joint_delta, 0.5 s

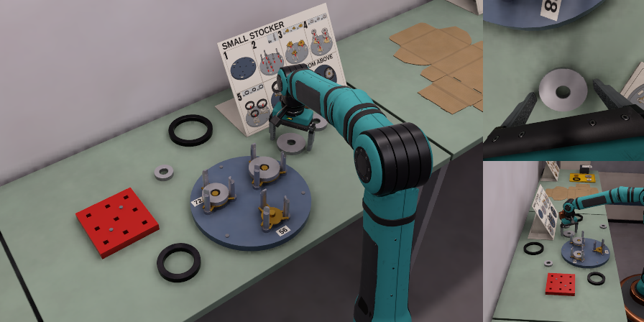R joints -1 8 105 0 67 40, 712 10 818, 0 0 -100, 63 77 0, 109. Camera -428 429 1899, 70 -16 -69, -24 -97 -2

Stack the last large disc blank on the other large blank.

R499501503495494503468
